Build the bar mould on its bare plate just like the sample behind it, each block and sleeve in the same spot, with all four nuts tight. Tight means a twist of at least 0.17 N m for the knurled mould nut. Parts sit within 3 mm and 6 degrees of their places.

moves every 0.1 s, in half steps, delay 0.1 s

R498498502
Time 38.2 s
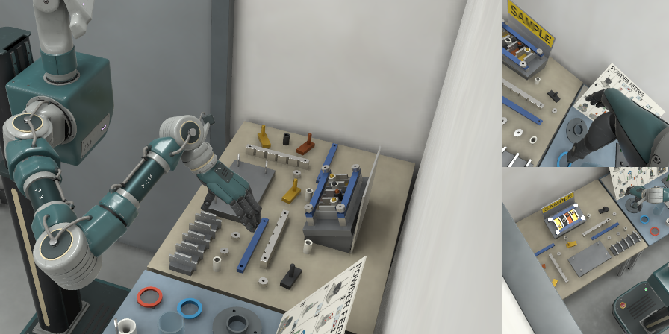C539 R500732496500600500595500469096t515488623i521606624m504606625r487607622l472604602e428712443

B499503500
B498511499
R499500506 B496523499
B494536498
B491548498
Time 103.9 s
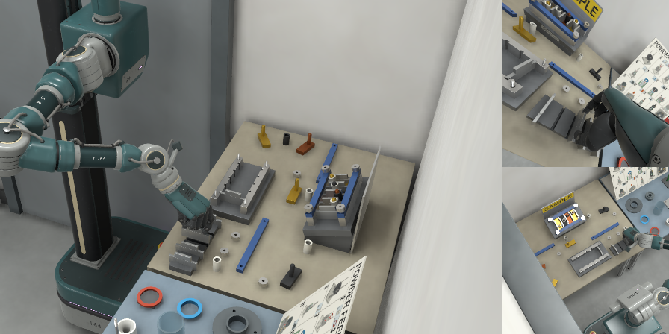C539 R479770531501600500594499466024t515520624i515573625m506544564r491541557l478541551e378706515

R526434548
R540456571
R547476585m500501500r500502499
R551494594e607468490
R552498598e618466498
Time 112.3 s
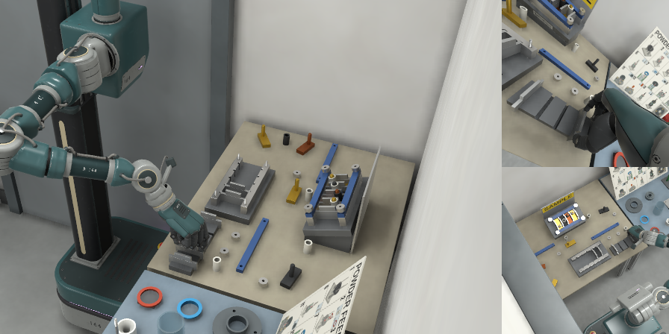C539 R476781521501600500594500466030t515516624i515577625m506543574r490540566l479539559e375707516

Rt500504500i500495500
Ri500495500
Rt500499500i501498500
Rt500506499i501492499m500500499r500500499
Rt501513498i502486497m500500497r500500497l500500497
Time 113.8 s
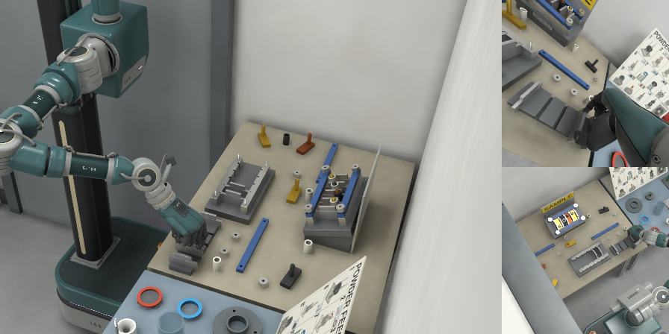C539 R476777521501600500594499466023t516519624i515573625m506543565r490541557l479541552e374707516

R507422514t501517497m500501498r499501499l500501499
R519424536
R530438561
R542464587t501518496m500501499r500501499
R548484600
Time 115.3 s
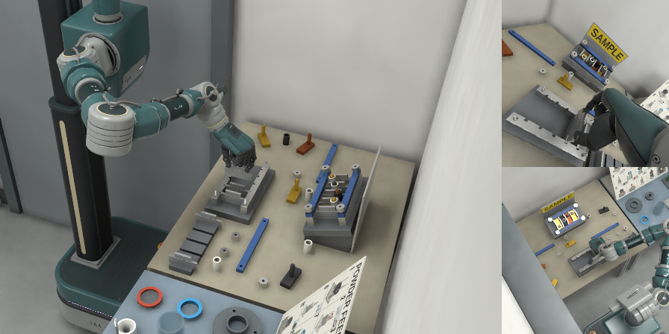C539 R507766582500600500594500466024t516519624i515573625m506545562r490542556l478542551e439695521

R506530517e520516508
R501512508
hold
hold
hold
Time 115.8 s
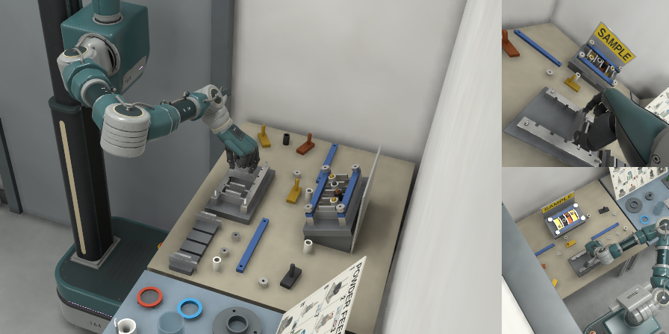C539 R507768583500600500594500466024t516519624i515573625m506545562r490542556l478542551e442697523

R501504502501500497500
R501510502503500497500
R499516503
R499516503
hold
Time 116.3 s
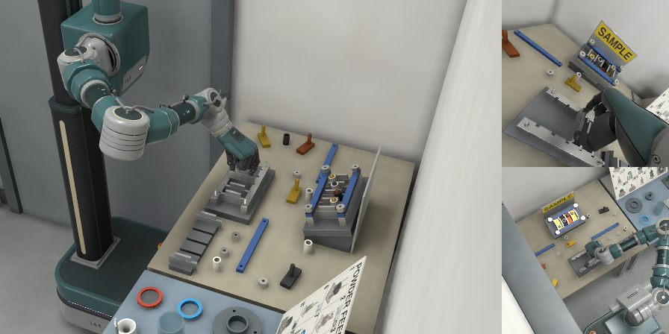C539 R507771583501600502594500466024t516519624i515573625m506545562r490542556l478542551e442699522

hold
hold
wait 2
R499514503
R501528502
R498532501
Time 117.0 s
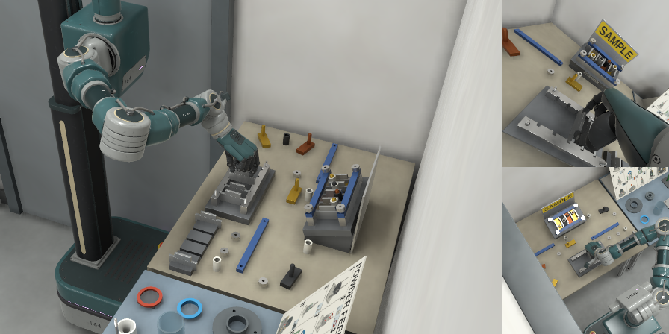C539 R507773583501600502594500466024t516519624i515573625m506545562r490542556l478542551e442701523

R500520500
R499508503
hold
hold
hold
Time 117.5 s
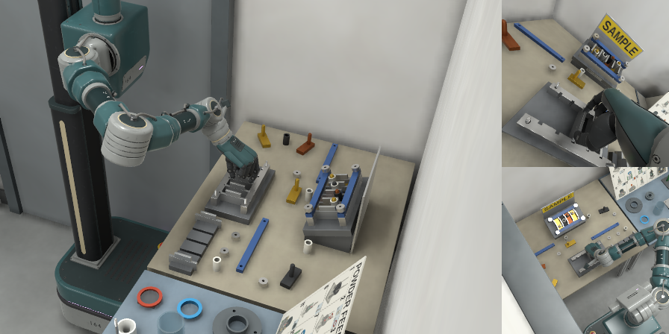C539 R508777583501600502594500466025t516519624i515574626m506545562r490542556l478542551e443703523

Rt501509499i501491499
Rt501500500i500499500
Rt500499500i500501500
Rt500498500i500501500
Rt500498500i500502500
Rt500497500i500502500
Rt500495500i500506500m500499504r500500503l501498502
R499500503t500496500m500498507r500499504l501498503
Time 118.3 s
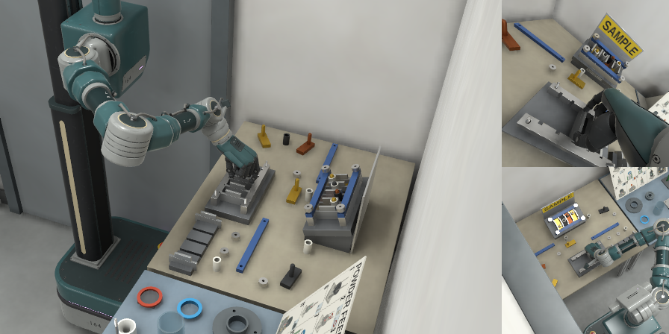C539 R508777583501600502594500466031t516515624i515577626m506545563r490542557l478541552e443703523

Rm500499508r500497504l501498506
Rm500500507r500499505
Rm500500505
Rt499500500r500500504l500500502
Rr500500502l500500502
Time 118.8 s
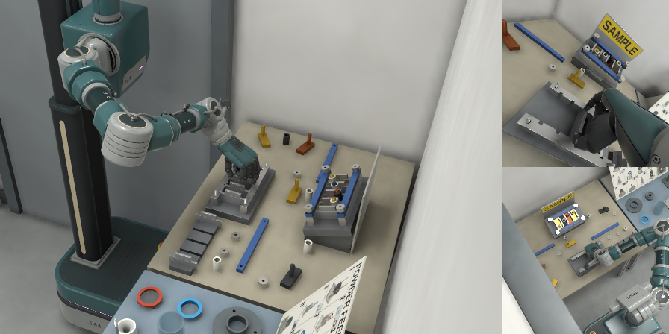C539 R508777583501600502594500466035t515512624i515581626m506543574r490540565l479539559e443703523

Rr500500502
Rr500500502
R498496501t500499500i500501500
R496476495
R491456486e471474485
R478450455e437470472
R461460420e399474460
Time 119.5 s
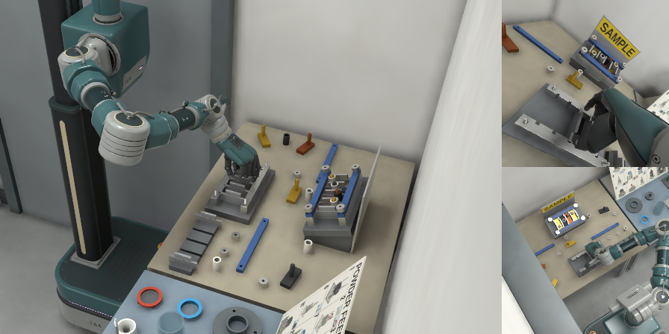C539 R506771579501600502594499466036t515512624i515582626m506543574r490540566l479539559e437699520

R447476394498500501500
R442490385
R441500381
R441498381498500501500
R441496383
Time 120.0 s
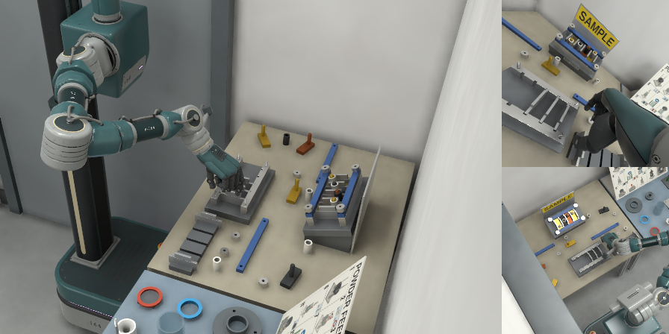C539 R494768553502600501594499466036t515512624i515582626m506543574r490540566l479539559e401701512

R441498383498500501500
R441498383
R441500383496500501500
R443508389
R449522399
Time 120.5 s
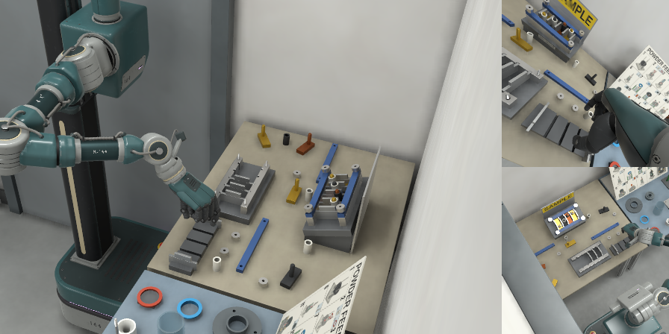C539 R478768521501600499594499466036t515512624i515582626m506543574r490540566l479539559e373707517

R465536432498498501500e466512517
R481544464e486510507
R494530489
R497512499
hold
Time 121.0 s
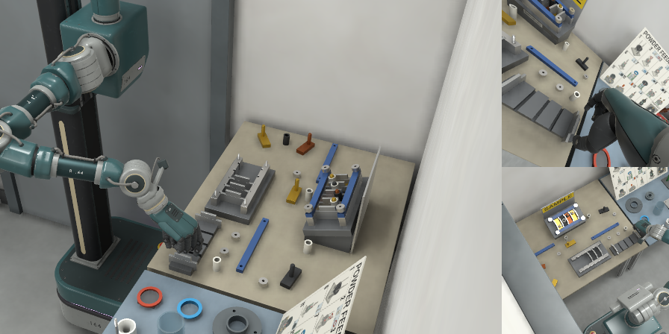C539 R473775510501600498594499467036t515512624i515582626m506543574r490540566l479539559e369709518

hold
hold
R499510504503502501500
R499520509504502501500
R499528509
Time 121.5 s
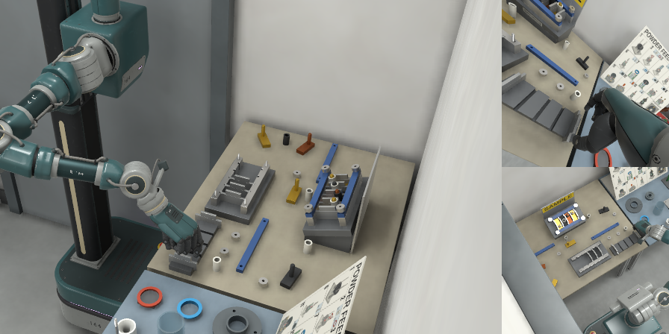C539 R473778511500600500594500466036t515512624i515582626m506543574r490540566l479539559e370709518

R498528505
R497518503500502500500
R499508503
hold
hold
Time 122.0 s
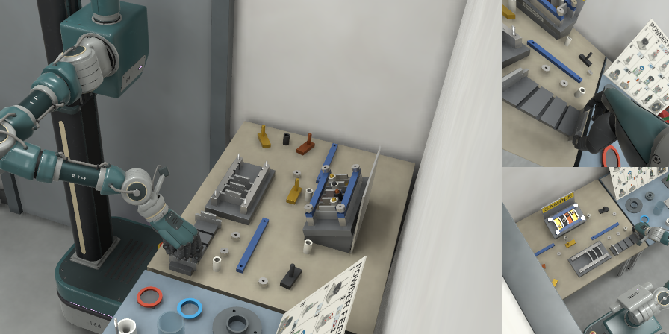C539 R473782512501600501594500465036t515512624i515582626m506543574r490540566l479539559e371708517

R499498503
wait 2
R498496501t500505500i500495500
hold
R498496501t500505500i500495500
Rt500504500i500494500
Rt500504500
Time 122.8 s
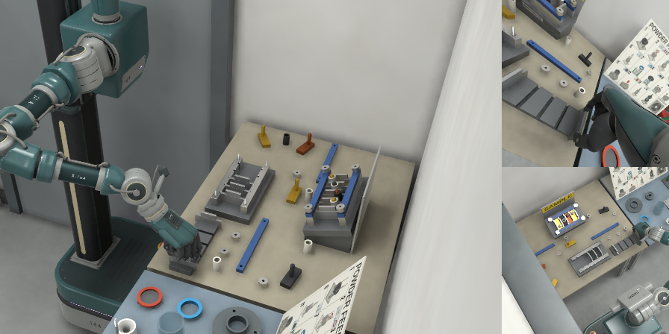C539 R473781511501600501594500465028t515516624i515577626m506543574r490540566l479539559e371708518

Rt500504500i500499500
Rt500502500i500496499
Rt501508499i501489498m500500499r500500498l500500499
Rt501514497i502483496m500500497r500500497l500500497
Rt501517496i502482496l501500497
Rt501518496i502482496m500500497r500500497
Rm500500497r500500497l501501498
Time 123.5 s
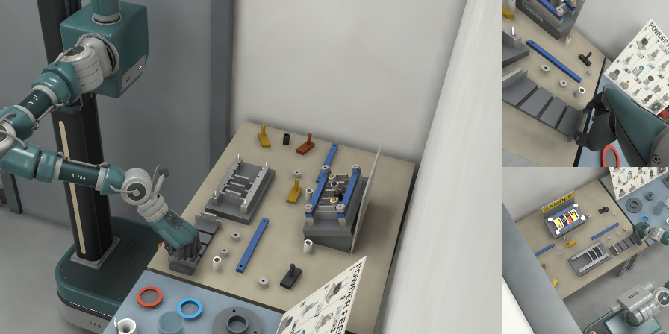C539 R473781511501600501594500465024t515519624i515572625m506543571r490540563l479539556e371708518

Rm500500497l501500498
Rm500500497r500500497l500500498
R499494503m500500497l500500498
R499476503
R499454503m500500497r500501497l500501498
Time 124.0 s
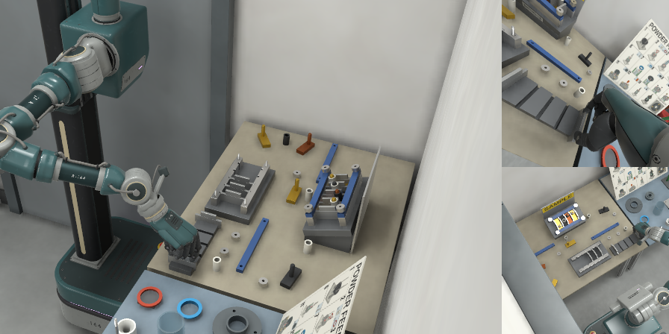C539 R472781511500600501594500465024t515519624i515572625m507544566r490540560l479540554e370708518

R502432506
R505422515
R515424535m500501498r499501499l500501499
R525436557
R537460580
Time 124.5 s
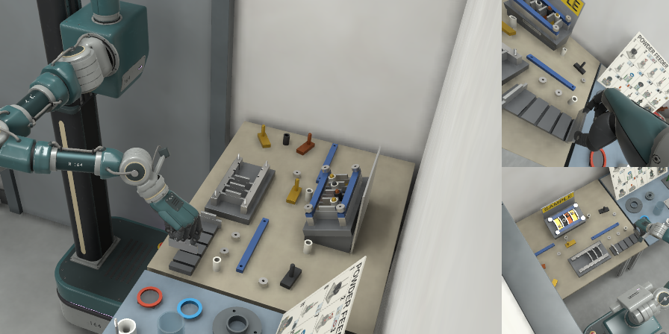C539 R474765515501600500594499465024t515519624i515572625m507544563r490541557l478541552e370708518

R544482595m500501500r500501499
R548496604
R548498604e587474482
R548498604e594468484
R548498604
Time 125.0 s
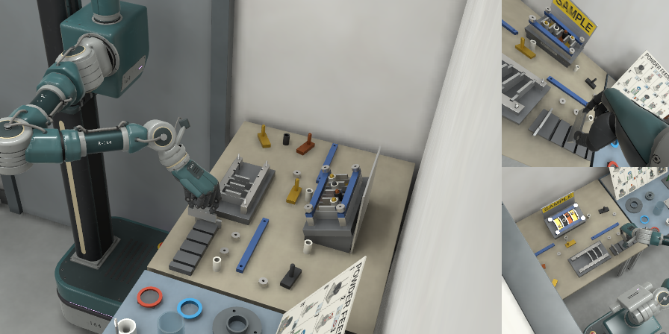C539 R486761539500600501594500465025t515519624i515572625m507545563r490542556l478542551e390702513

R546498607
R546498607
R546498605500498500500e619476513
R546498605e623476524
R548498604e625482534
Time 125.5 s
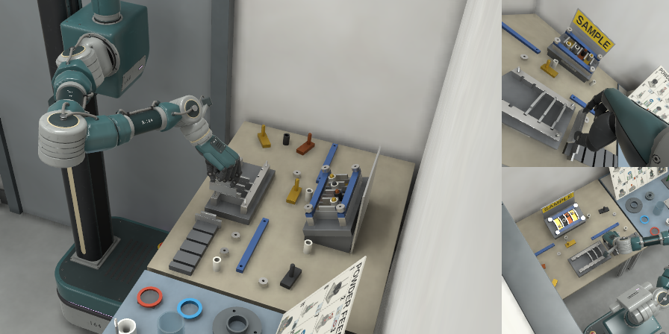C539 R497761564500600501594500466025t515519624i515572625m507545563r490542556l478542551e421695515

R548500604e622486544
R544506601502500499500e610492548
R539514592e599500552
R528528566
R517536541
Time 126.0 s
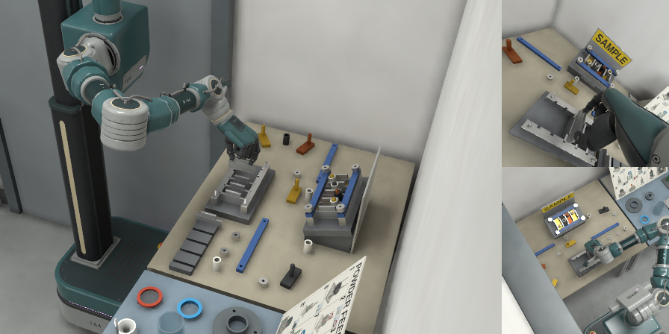C539 R509764590500600502594501466025t515519624i515572625m507545563r490542556l478542551e448694526

R504528518
R500512506
hold
hold
hold
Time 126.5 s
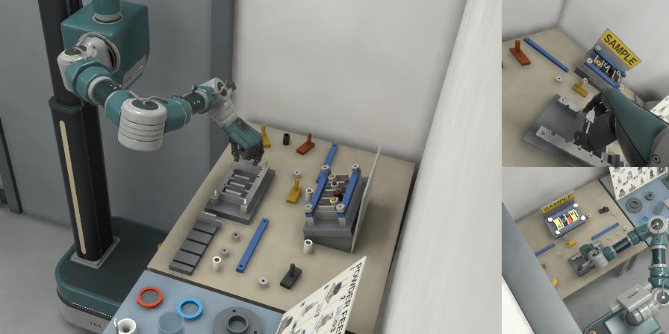C539 R510768591500600502594501466025t515519624i515572625m507545563r490542556l478542551e450697528

R501502502497500499500
R501508502496500499500
R501512502
R499512503
R498512501
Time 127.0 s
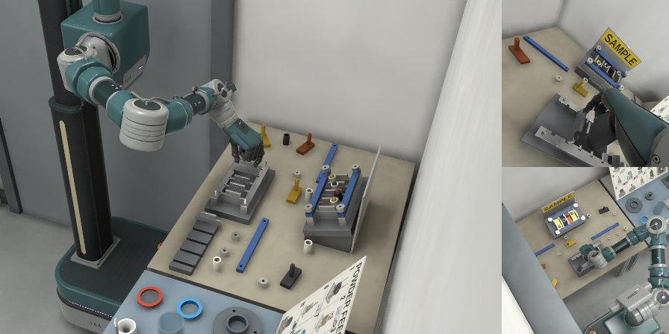C539 R511770591500600500594500466025t515519624i515572625m507545563r490542556l478542551e451698529

R499510503
R499506503
hold
hold
hold
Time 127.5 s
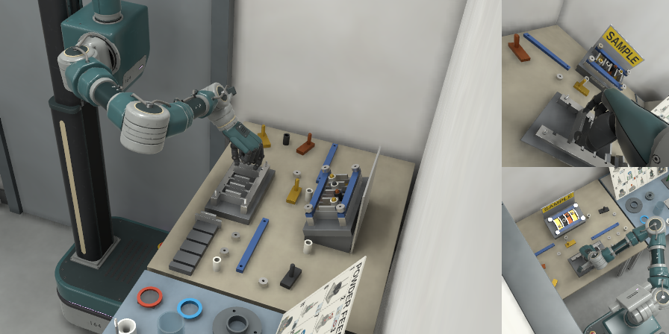C539 R510772591500600500594500466025t515519624i515572625m507545563r490542556l478542551e452699529

hold
R499512503498500501500
R499526503
R499530503
R499520503
hold
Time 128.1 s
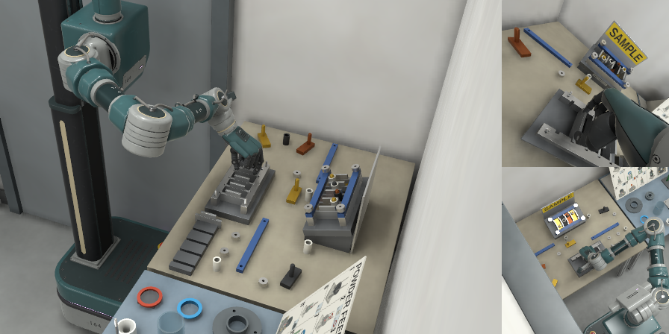C539 R510777591499600499594500466025t515519624i515572625m507545563r490542556l478542551e453702529

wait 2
R499502503t501513498i501487498r500501500
Rt500504499i500495499r500501500
Rt500499500i500501500r500499500
Rt500499500r500499500
Rt500498500i500502500
Rt500498500i500502500
Rt500494500i500506500m500499502r500500501l500499501
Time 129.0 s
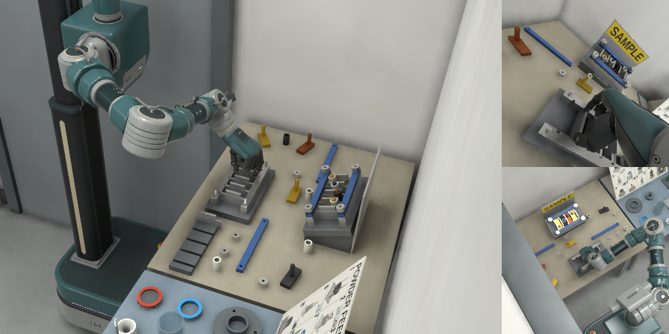C539 R510777591499600499594500466029t515516624i515575625m507545563r490542556l478542551e453703529

Rt500496500i500507500m500499505r500498503l500499504
Ri500506500m500500506r500499506l500499503
Ri500502500m500500506l501499506
Ri500499500m500500506r500500503
Rm500499505r500500502l501499504
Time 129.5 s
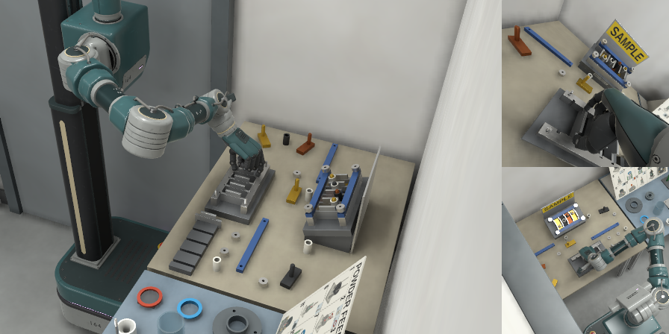C539 R510777591499600499594500466035t514512624i515581625m507544572r490540563l479540558e453703529

Rr500500502l500500502
Rr500500502l500500501
Rr500500502
Rr500500502
R497488499t500499500i500501500e494488496
R496468495e490476495
R485452476e464466477
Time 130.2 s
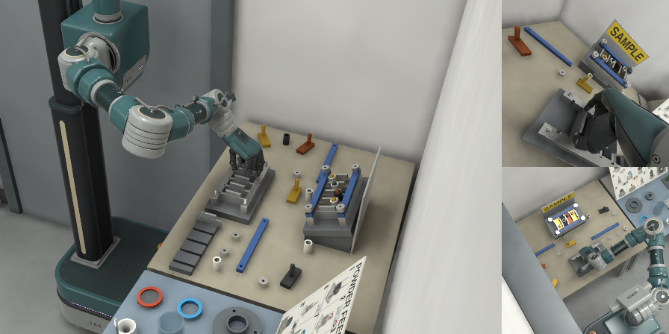C539 R510776591499600499594500466035t514512624i515581625m506544574r490540566l479539559e452700529

R467452448e429474455
R450466418e396484441
R439482401e368494434
R437494393e354504442
R435500394502500499500e341516453
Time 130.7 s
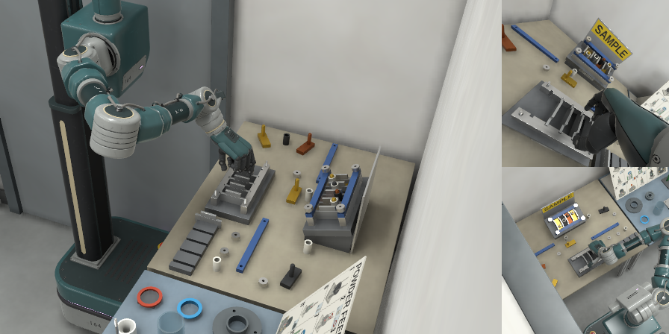C539 R500768573500600499594500466036t514512624i515582625m506544574r490540566l479539559e426697516

R438506399e349522471
R440518404e359528485
R454532425e396526495
R474544456
R490538484
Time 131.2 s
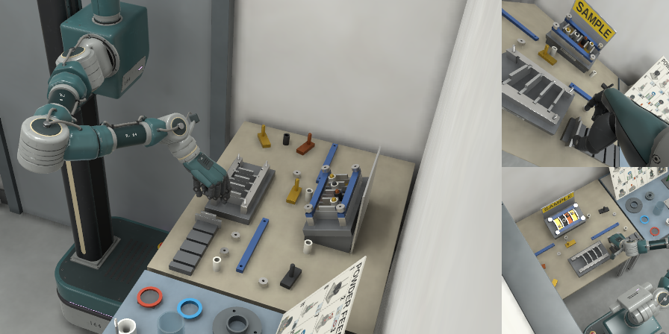C539 R486772551501600500594499466036t514512624i515582625m506544574r490540566l479539559e397702512

R497522499
R498504501
R496500501500500500500
hold
hold
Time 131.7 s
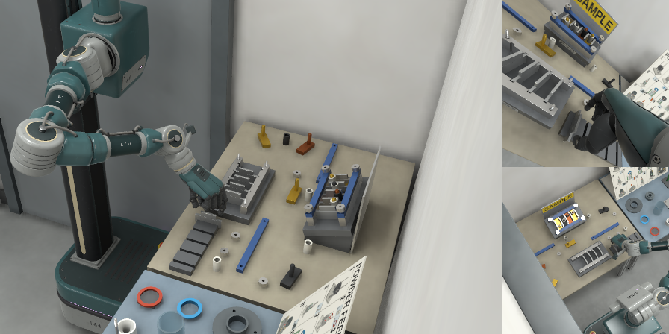C539 R486776549501600500594500466036t514512624i515582625m506544574r490540566l479539559e397703512

hold
R501508502
R499518503
R499524503
R499522503500500500500
R499514503
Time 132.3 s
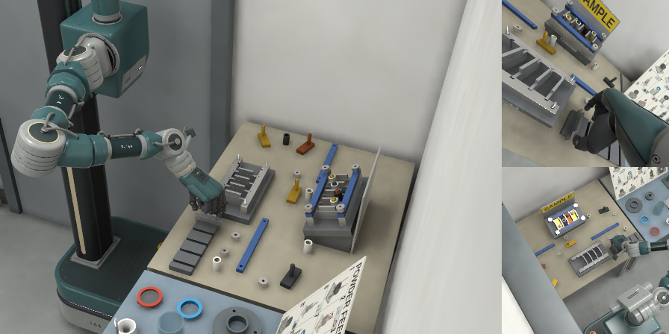C539 R486780549500600500594500466036t514512624i515582625m506544574r490540566l479539559e398704512

R499506503
hold
hold
hold
Rt501505500i500495500
R499498504
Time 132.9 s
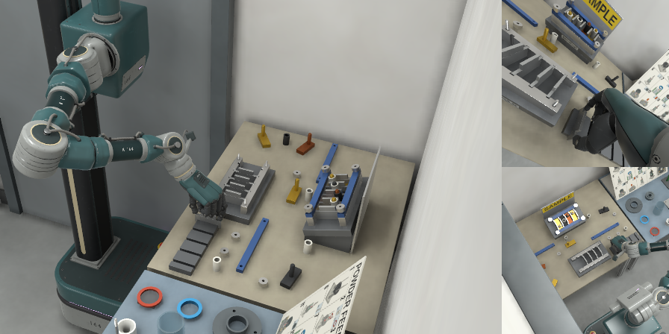C539 R486781549500600501594500466033t515514624i515579625m506544574r490540566l479539559e399705512

Rt500505500i500495500
Rt500504500i500495500
Rt500504500i500495500
Ri500501500
Rt500499500i500499500
Rt500506500i501492499m500500499r500500499
Rt501512498i502485497m500500497r500500497l500500497
